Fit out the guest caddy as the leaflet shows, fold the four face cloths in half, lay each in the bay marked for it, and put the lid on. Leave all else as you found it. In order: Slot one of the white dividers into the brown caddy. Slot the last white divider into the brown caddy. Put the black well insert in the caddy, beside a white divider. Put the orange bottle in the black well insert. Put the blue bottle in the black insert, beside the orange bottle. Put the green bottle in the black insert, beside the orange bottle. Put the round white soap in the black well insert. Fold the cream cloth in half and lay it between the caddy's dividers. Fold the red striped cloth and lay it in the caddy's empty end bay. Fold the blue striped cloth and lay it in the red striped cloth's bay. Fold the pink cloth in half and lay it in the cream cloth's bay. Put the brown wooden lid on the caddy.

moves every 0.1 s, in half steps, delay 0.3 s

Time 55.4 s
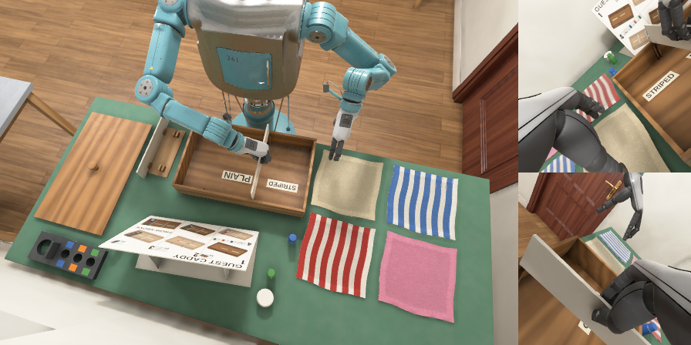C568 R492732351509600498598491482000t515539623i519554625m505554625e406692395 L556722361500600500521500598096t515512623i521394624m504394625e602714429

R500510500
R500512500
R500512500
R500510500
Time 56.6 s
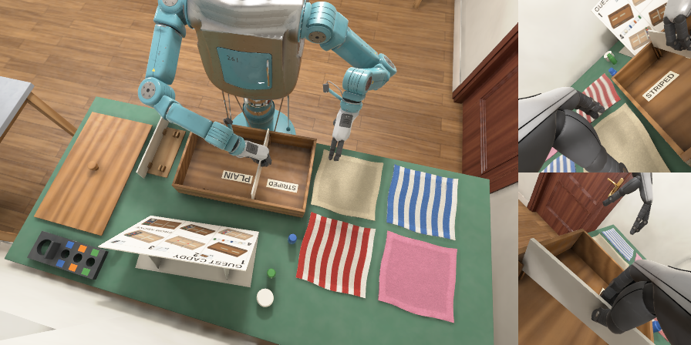C568 R492739352509600498598491482000t515539623i519554625m505554625e406696396 L556722361500600500521500598096t515512623i521394624m504394625e602714429

R500510500
R500510500
R500512500
R500512500
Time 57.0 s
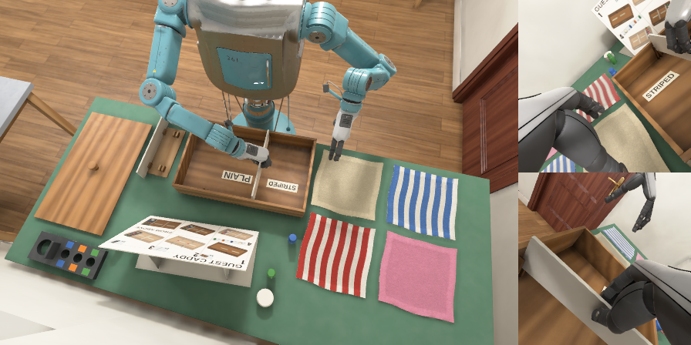C568 R492742351509600498598491482000t515539623i519554625m505554625e407697397 L556722361500600500521500598096t515512623i521394624m504394625e602714429

R500512500
R500510500
R500510500
R500510500
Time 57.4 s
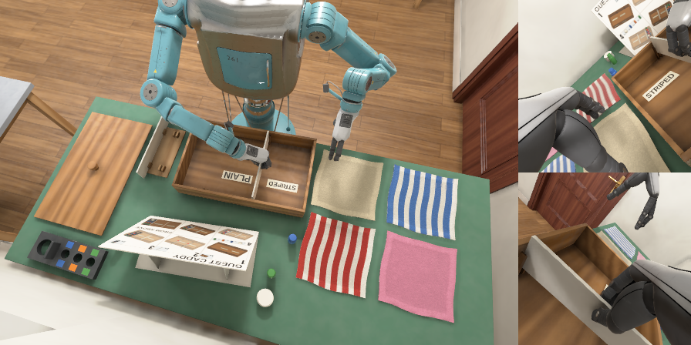C568 R492744351509600498598491482000t515539623i519554625m505554625e407699397 L556722361500600500521500598096t515512623i521394624m504394625e602714429

R500512500
R500512500
R500512500
R500510500
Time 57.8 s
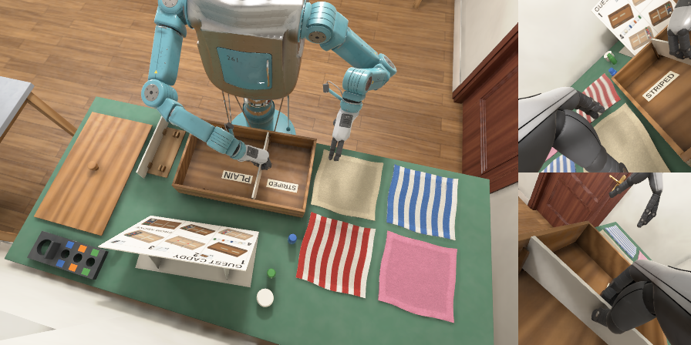C568 R492746351509600498598491482000t515539623i519554625m505554625e407700398 L556722361500600500521500598096t515512623i521394624m504394625e602714429

R500510500
R500512500
R500512500
R500512500
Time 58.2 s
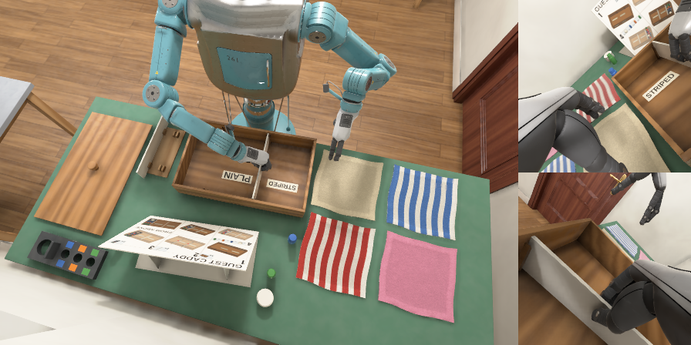C568 R492749351509600498598491482000t515539623i519554625m505554625e408701398 L556722361500600500521500598096t515512623i521394624m504394625e602714429

R500510500
R500508500
hold
hold
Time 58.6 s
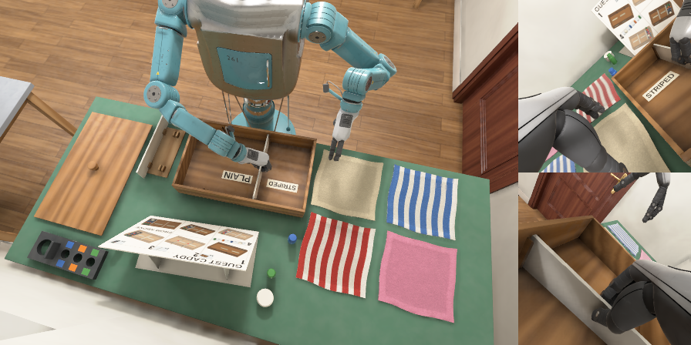C568 R492751351509600498598491482000t515539623i519554625m505554625e408702398 L556722361500600500521500598096t515512623i521394624m504394625e602714429

R500500500
hold
hold
hold
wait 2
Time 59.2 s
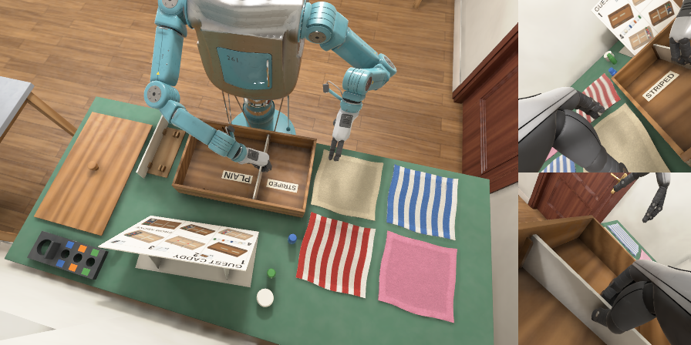C568 R492751351509600498598491482000t515539623i519554625m505554625e408702398 L556722361500600500521500598096t515512623i521394624m504394625e602714429

R498502501t502514495i500491496m500495498
Rt499500500i500499500m500499500
Rt500499500i500501500m500501500
Rt500498500i500501500m500501500
R500502500t500498499i500502499m500502499
Rt500498500i500502500m500503500
Rt500491500i500510500m500510500
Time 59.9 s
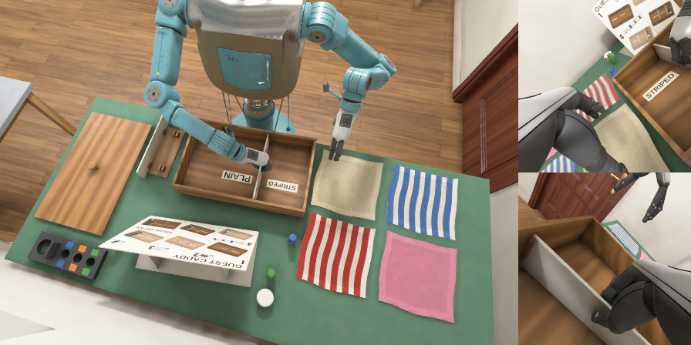C568 R492751351509600498598491482003t515537624i519555625m505555626e408702399 L556722361500600500521500598096t515512623i521394624m504394625e602714429

Ri501510500m500510500
Ri501508500m499508500
Rm499503500
Ri501501500
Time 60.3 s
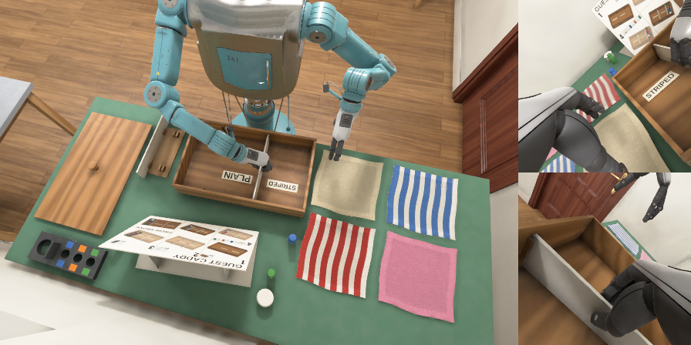C568 R492751351509600498598491482010t515534624i519559625m505559625e408702399 L556722361500600500521500598096t515512623i521394624m504394625e602714429

Rt501500501
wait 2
R500492500
R500484500t500499500m500501500
R500476500
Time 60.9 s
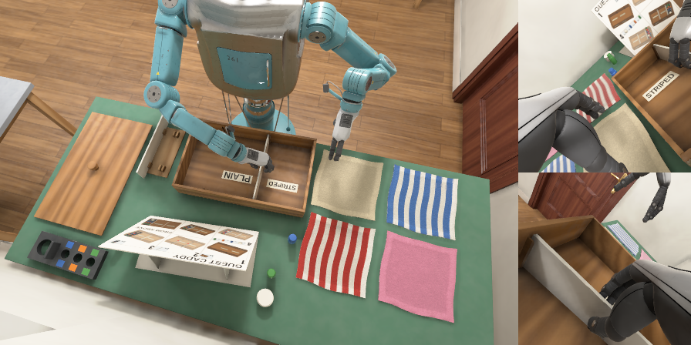C568 R492751351509600498598491482024t515527624i521566625m504566625e408702399 L556722361500600500521500598096t515512623i521394624m504394625e602714429

R500470500i500501501
R500464500
R500460500t500499500m500501500
R500456500
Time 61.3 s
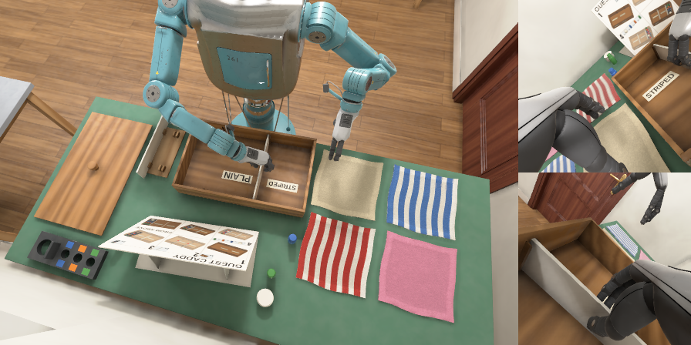C568 R492748351509600498598491482025t515527625i521566625m504567625e408701398 L556722361500600500521500598096t515512623i521394624m504394625e602714429

R497450499i500501500m500501500
R489450502
R476454507
R452470514
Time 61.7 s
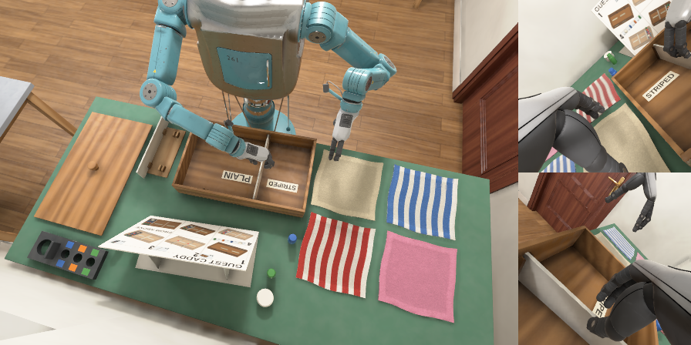C568 R492740351509600498598491482027t515526625i521568626m504568625e407698397 L556722361500600500521500598096t515512623i521394624m504394625e602714429

R432486518
R415496521503502501500e426496531
R406500524e421496539
R402500526e420498546
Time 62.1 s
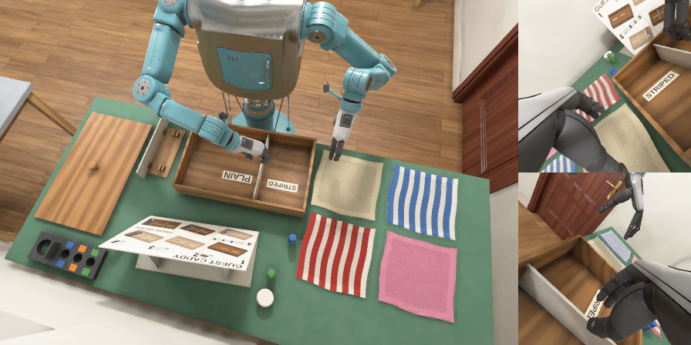C568 R487731353509600498598491482028t515526625i521568626m504568625e401694397 L556722361500600500521500598096t515512623i521394624m504394625e602714429

R402502526e425500550
R404500525
R402500526501502502500
R402500526
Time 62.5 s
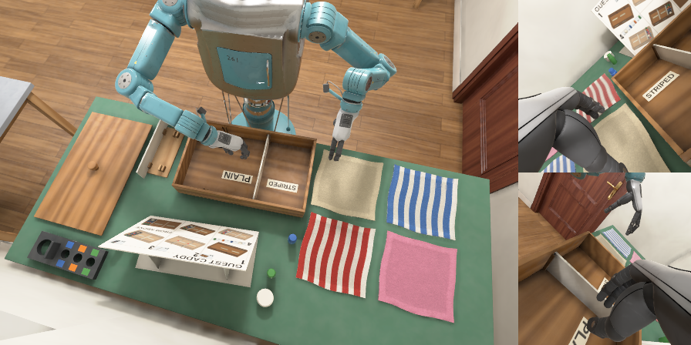C568 R468731358508600498598491481028t515526625i521568626m504568625e385694405 L556722361500600500521500598096t515512623i521394624m504394625e602714429

R402502526
R401500525
R402500526
R402500526501502502500e455480563
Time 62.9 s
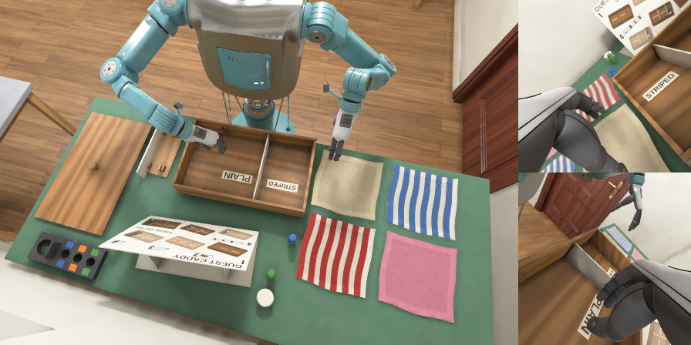C568 R448731363508600498598492480028t515526625i521568626m504568625e371693417 L556722361500600500521500598096t515512623i521394624m504394625e602714429

R402502526e462478561
R401500525e466480561
R403500524e472480555
R404502525503502501500
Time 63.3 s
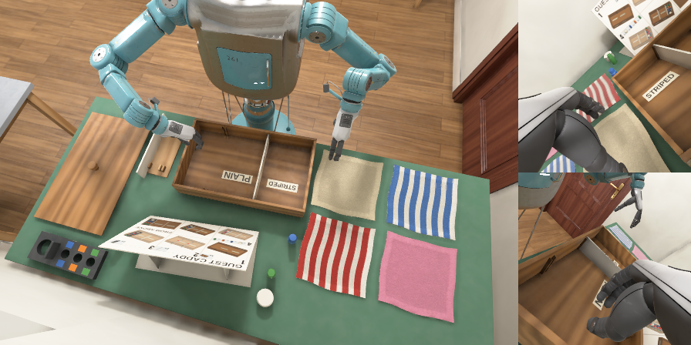C568 R427731368508600498598492480028t515526625i521568626m504568625e360691430 L556722361500600500521500598096t515512623i521394624m504394625e602714429

R402500526
R402500526
R404502525501502502500
R417508520
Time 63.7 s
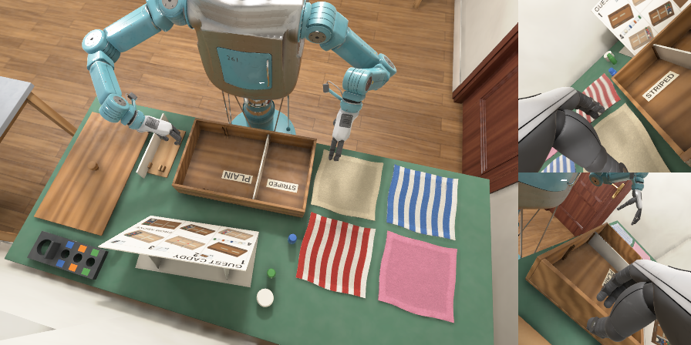C568 R407731373508600499597492479028t515526625i521568626m504568625e354686442 L556722361500600500521500598096t515512623i521394624m504394625e602714429

R436518516i500499500
R460534511
R481548507t500501500m500499500
R492552502
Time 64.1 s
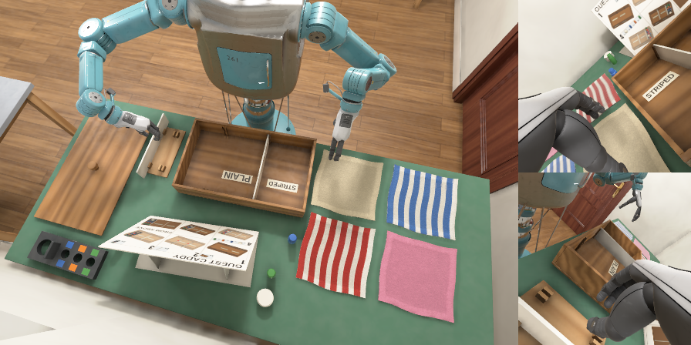C568 R388731378507600499597493477028t515526625i521568626m504568625e351683451 L556722361500600500521500598096t515512623i521394624m504394625e602714429

R497548499i500498500m501500500
R500540500i500499500m500499500
R500532500t500501500i500498500m500499500
R502526499
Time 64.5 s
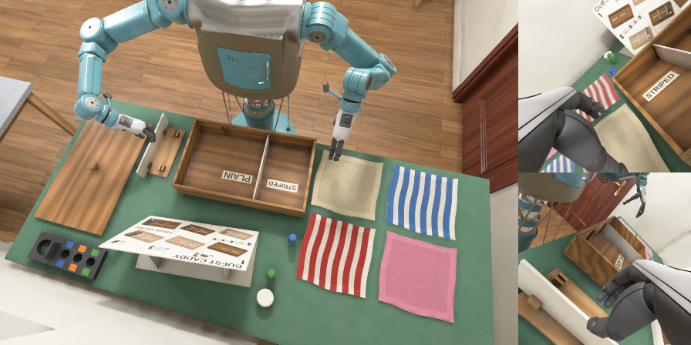C568 R382740380507600499597493478026t515526625i521568626m504568625e351685452 L556722361500600500521500598096t515512623i521394624m504394625e602714429

R502524499
R500520500t500501500m500499500
R500518500
R500514500
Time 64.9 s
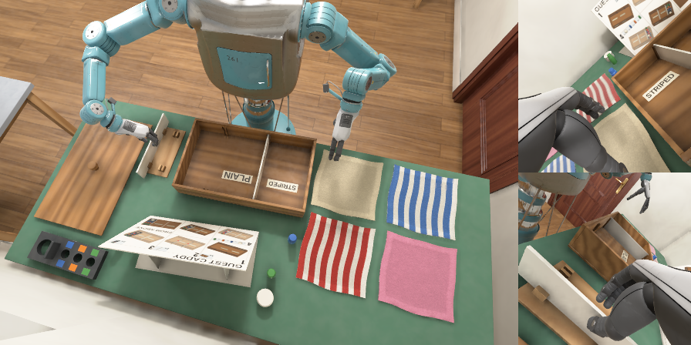C568 R382747380507600499597493477024t515527625i521566626m504567625e352688451 L556722361500600500521500598096t515512623i521394624m504394625e602714429

R500512500
hold
hold
R500500500
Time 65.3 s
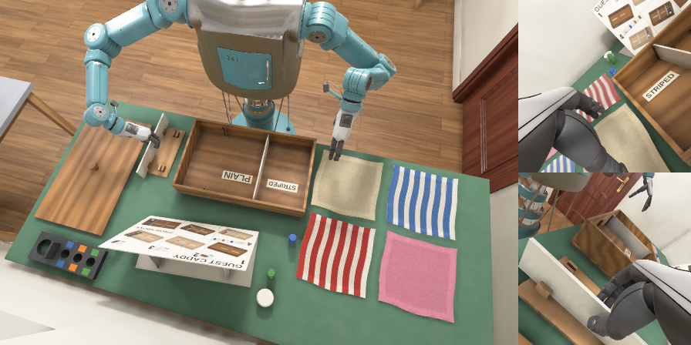C568 R382751380507600499597493477023t515528625i521565626m504566625e353690451 L556722361500600500521500598096t515512623i521394624m504394625e602714429

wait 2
Rt500505500i500493500m500495500
hold
Rt500505500i500493500m500495500
Rt500505500i500493499m500495500
Rt500505500i500493500m500495500
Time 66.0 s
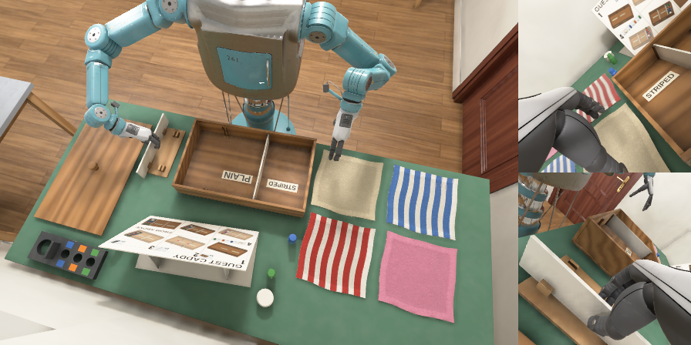C568 R382752380507600499597493477021t515529625i521564626m504565625e353690451 L556722361500600500521500598096t515512623i521394624m504394625e602714429

Rt500505500i500493500m500495500
Rt500505500m500495500
Rt499500500i500499499m500495500
Rt500502499i500498499m500497500
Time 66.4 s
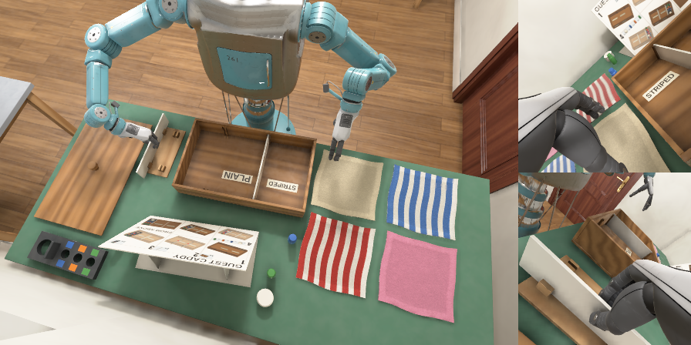C568 R382752380507600499597493477007t516535625i521555626m504558625e353690451 L556722361500600500521500598096t515512623i521394624m504394625e602714429

Rt501514495i499488496m500498498
Rt502526490i498483493m500496497
Rt504533485i498478490m500493496
hold
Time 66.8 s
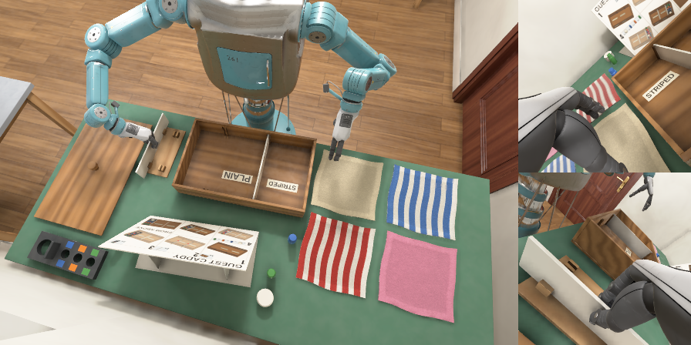C568 R382751380507600499597493477003t515535625i521553626m504553626e353690451 L556722361500600500521500598096t515512623i521394624m504394625e602714429

Ri497477489m501493496
hold
hold
R500496500
